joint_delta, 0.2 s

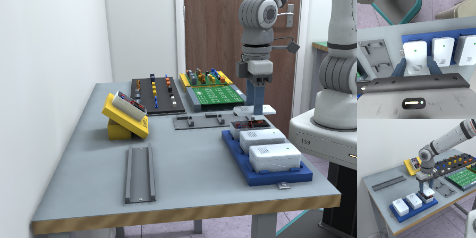R joints 9 3 126 0 51 -152, 428 -56 918, 0 0 -100, 60 80 0, 55. Torso joints 377. Camera 1133 454 1200, -62 -70 -34, -74 67 -3

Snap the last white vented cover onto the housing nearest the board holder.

R499499501501501500494
